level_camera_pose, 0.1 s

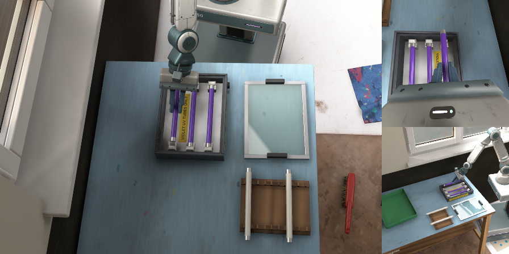R -157 1289 594, -18 78 -60, -98 -17 6, 15. Camera 1381, -8 92 38, 100 9 0
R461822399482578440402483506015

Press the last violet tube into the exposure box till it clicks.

R458827400482578441402482507000
